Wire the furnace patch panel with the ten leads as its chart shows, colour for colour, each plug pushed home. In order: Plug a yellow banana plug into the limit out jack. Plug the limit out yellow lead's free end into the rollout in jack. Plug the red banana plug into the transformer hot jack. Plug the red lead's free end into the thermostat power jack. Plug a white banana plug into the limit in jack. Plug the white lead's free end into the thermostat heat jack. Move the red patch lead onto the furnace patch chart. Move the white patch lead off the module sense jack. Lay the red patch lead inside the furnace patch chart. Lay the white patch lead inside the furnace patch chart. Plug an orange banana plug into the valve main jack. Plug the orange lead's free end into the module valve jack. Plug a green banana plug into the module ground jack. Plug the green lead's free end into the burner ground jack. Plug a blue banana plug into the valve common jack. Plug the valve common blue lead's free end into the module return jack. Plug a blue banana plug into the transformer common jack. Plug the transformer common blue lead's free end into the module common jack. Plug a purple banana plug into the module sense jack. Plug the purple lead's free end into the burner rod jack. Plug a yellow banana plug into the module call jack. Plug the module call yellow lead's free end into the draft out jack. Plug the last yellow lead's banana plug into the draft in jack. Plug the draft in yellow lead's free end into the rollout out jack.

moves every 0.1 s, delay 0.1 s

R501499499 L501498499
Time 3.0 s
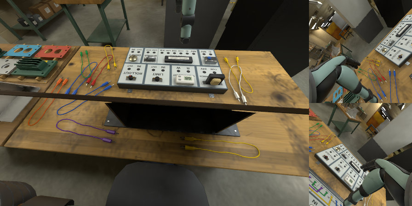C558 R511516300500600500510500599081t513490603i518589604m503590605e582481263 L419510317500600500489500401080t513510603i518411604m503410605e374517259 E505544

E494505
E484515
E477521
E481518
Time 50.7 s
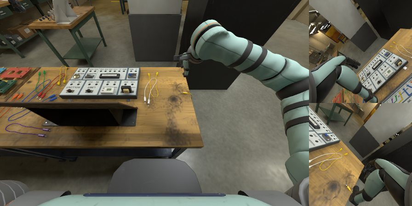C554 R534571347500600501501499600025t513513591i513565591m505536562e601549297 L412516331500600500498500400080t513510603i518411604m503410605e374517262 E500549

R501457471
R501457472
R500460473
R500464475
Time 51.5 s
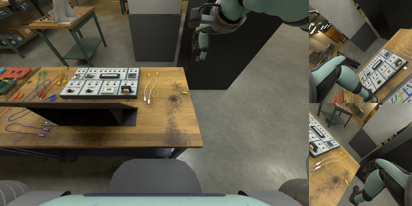C554 R533542328500600501501499600025t513513591i513565591m505536562e604521291 L412516331500600500498500400080t513510603i518411604m503410605e374517262 E500549

R501498498
hold
hold
R502503501
R504509504500501500500e502513504
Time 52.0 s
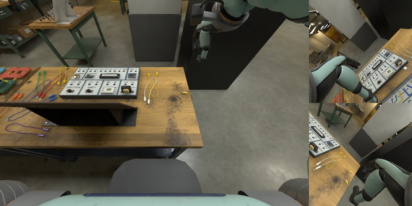C554 R533542327500600500501500600025t513513591i513565591m505536562e603519290 L412517331500600500498500400080t513510603i518411604m503410605e374517262 E500549

R507518509
R510527514500502500500
R512534518
R513537520501502500500
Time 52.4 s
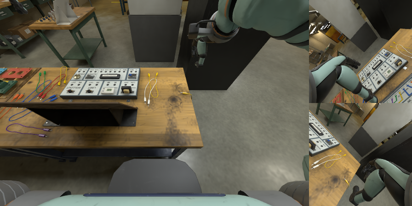C554 R536551332500600500503500600025t513513591i513565591m505536562e605528292 L412517331501600500498500400080t513510603i518411604m503410605e374518262 E500549

R514539520501503500500
R514540520500503500500e504537500
R514540520500502500500e503538499
R514540521501502500500
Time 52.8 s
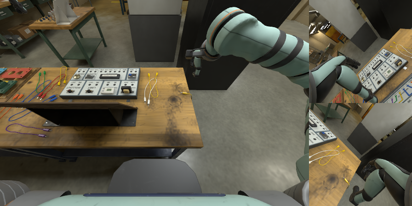C554 R542569342500600499507501600025t513513591i513565591m505536562e608542292 L412517331500600500498500400080t513510603i518411604m503410605e374517262 E500549

R514539521501503500500
R514539520501503500500
R513540520501502500500
R513540521501502500500
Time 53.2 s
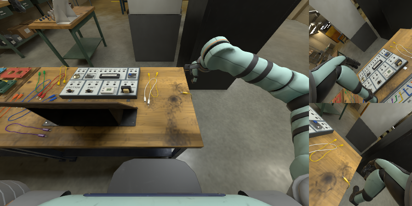C554 R548586351500600499511501599025t513513591i513565591m505536562e609556290 L412516331500600500498500400080t513510603i518411604m503410605e374517262 E500549

R514540521501502500500
R514539520501503500500
R512535518
R510530516501502500500
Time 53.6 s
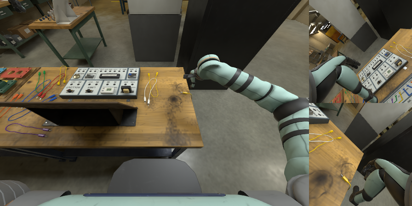C554 R554605361500600499514501599025t513513591i513565591m505536562e607566288 L412516331500600500498500400080t513510603i518411604m503410605e374517262 E500549

R507520511
R505511506
R502504502
hold
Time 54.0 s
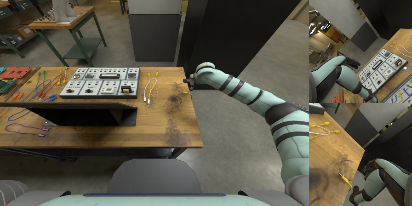C554 R557615366500600499516501599025t513513591i513565591m505536562e605571288 L412516331500600500498500400080t513510603i518411604m503410605e374517261 E500549

hold
R499508504t500503500i500497500
R497519508t500501500i500499500
R495528512501499500500t500504499i500496499m500500499
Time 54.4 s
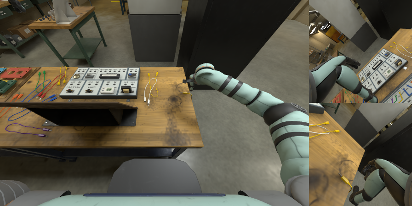C554 R557617367500600500516500599024t513514591i513565592m505536562e604573289 L412516331500600500498500400080t513510603i518411604m503410605e374517262 E500549

R495533514t501503500i501497500m500501500
R496530510t500501500i500498500m500501500
R498525506m500500501
R499519502i500499500
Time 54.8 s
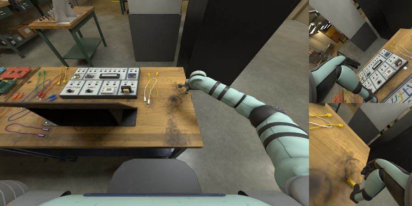C554 R555631372500600500515500599020t514517590i514561591m505537562e597579290 L412517331500600500498500400080t513510603i518411604m503410605e374517261 E500549

R500515499t500503499i500496499m500499499
R500512499t500501500i500499500m500500499
R500508499t501501500i500501500m499500500
R501505499m500500501
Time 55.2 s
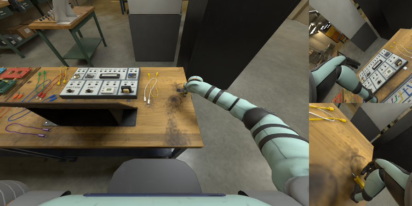C554 R555639374500600500515500599017t513518590i514559591m505536562e594582290 L412516331500600500498500400080t513510603i518411604m503410605e374517262 E500549

R501503499
hold
Ri500501501
Rt500500501
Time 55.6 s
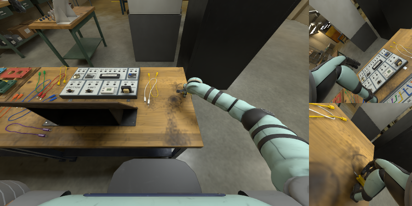C554 R555641374500600501515499599018t514518590i514560591m505536563e594583290 L412517331500600500498500400080t513510603i518411604m503410605e374517262 E500549

hold
hold
R500500499i500501502
R500499499t500503500i500498501
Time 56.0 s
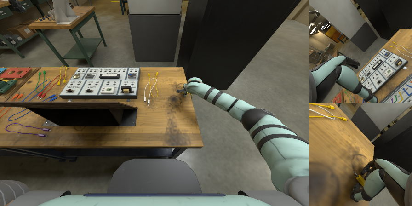C554 R555641374500600501515499599018t514518590i514560591m505536563e594583290 L412517331500600500498500400080t513510603i518411604m503410605e374517262 E500549

Rt500505500i500496501
Ri500495500
Ri501495500
Ri501495500
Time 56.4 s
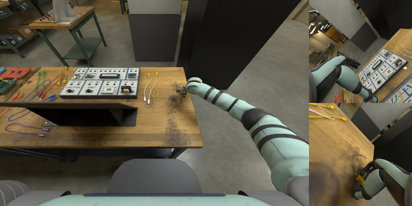C554 R555641374500600501515499599012t514522590i514557591m505536563e594583290 L412517331500600500498500400080t513510603i518411604m503410605e374517262 E500549

Rt501502500i501496500
R501499499i500496500
Rt501503500i500496500
Rt500503500i500496501
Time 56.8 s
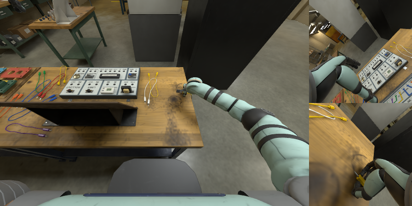C554 R555641374500600500515500599007t515524590i515552591m505536563e594583290 L412516331500600500498500400080t513510603i518411604m503410605e374517262 E500549

Rt500504500i500496501
Rt500498500i501496500
Rt500499500i500499500
Rt500502498i500498498m500500499
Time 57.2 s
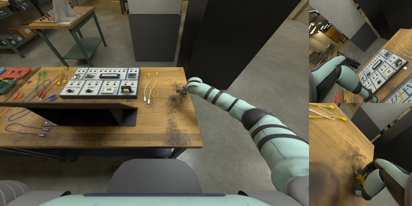C554 R555641374500600500515500599004t515525591i516548592m505536563e594583290 L412517331500600500498500400080t513510603i518411604m503410605e374517262 E500549

Rt501506498i501496498m500500497
Rt501507497i501495497
Rm500500497
Rt501507498i501494498m500500497
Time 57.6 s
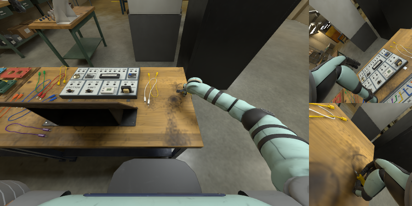C554 R555641374500600500515500599002t515527589i516547591m505536560e594583290 L412517331500600500498500400080t513510603i518411604m503410605e374517262 E500549

hold
Rm500500497
Rt500506498i500495498
Rm500500497
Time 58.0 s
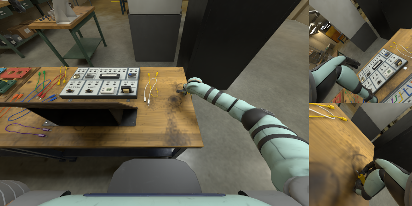C554 R555641374500600500515500599000t515529589i516545591m505537557e594583290 L412516331500600500498500400080t513510603i518411604m503410605e374517262 E500549

Ri501494498
Rm500500498
hold
hold
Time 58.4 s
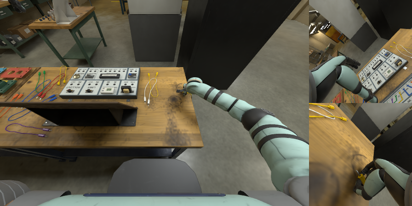C554 R555641374500600500515500599000t515530589i516545591m506537554e594583290 L412516331500600500498500400080t513510603i518411604m503410605e374517262 E500549

R500498499t501507498i501494497m500501499
R500496499
R501492499
R501488499500499500500
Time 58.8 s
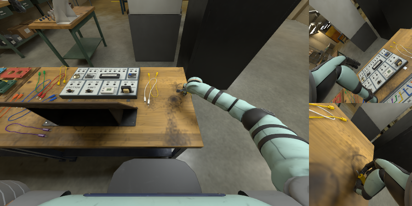C554 R555640373500600500515500599000t515530590i517545592m506538553e594583290 L412517331500600500498500400080t513510603i518411604m503410605e374517262 E500549

R500484499500498500500t501504499i500495497
R500479498500497499500t500502499i499497499
R499474497501494497500t500503499i500497499
R499470496501491495500
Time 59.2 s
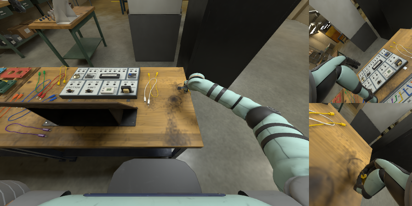C554 R555632373502600501511499599000t515532589i516542591m506538553e596580290 L412516331500600500498500400080t513510603i518411604m503410605e374517261 E500549

R498467495500489493500t500504499i501496498e508480505
R498465494500487492500
R498464494500485491500t501505498i501495497
R498465493501484491500t501506497
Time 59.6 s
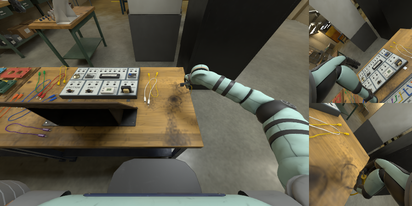C554 R554618371513599503492498600000t515533590i517541591m506538553e600573291 L412517331500600500498500400080t513510603i518411604m503410605e374517261 E500549

R497465493501484491500i500495497
R498464493501484491500t501507497i499495497
R498465493502484492500
R498465493503484492500
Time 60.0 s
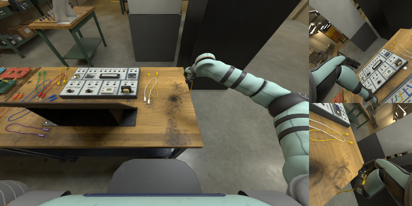C554 R553603369525596510467499594000t515533590i517541591m506538553e604564292 L412517331500600500498500400080t513510603i518411604m503410605e374517261 E500549

R498464493504484492500i501494496
R498464493505485492500
R498465493505485492500
R498466492505484493500
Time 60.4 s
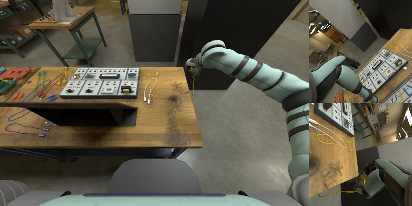C554 R552587367533591524445498584000t515533590i517541591m506538552e607556291 L412517331500600500498500400080t513510603i518411604m503410605e374517262 E500549

R499466492505484493500t501507496
R499465493506484493500
R499465492506484494500
R499464492507485495500
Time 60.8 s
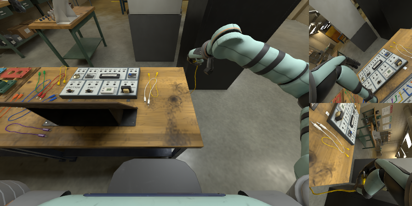C554 R551572364535585540426499567000t515533590i517541591m506538552e611549289 L412517331500600500498500400080t513510603i518411604m503410605e374517262 E500549

R500465492508485495500
R500466493508484495500
R499466493508484496500
R500465492508484496500
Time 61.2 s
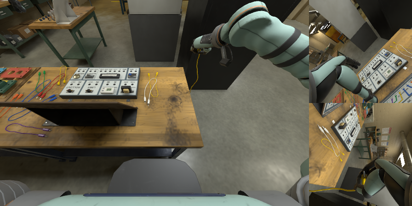C554 R550557362530576558412499547000t515533590i517541591m506538552e614543285 L412516331500600500498500400080t513510603i518411604m503410605e374517262 E500549

R500466492508484496500
R500466493508484497500
R500465493509485499500
R500465493509485499500
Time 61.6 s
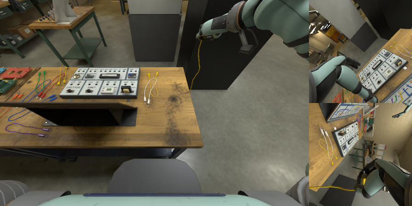C554 R550541359517566573403499523000t515533590i517541591m506538552e617539282 L412517331500600500498500400080t513510603i518411604m503410605e374517262 E500549

R501466493509484499500
R500466493509484500500
R497466493509484500500
R493466492508484500500
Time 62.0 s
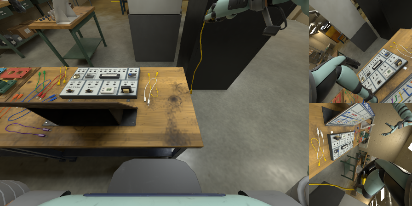C554 R549526357499556583400499499000t515533590i517541591m506538552e618537280 L412516331500600500498500400080t513510603i518411604m503410605e374517262 E500549

R486467491506484500500
R478467491505484500500
R471468490503484500500
R465468488501485500500
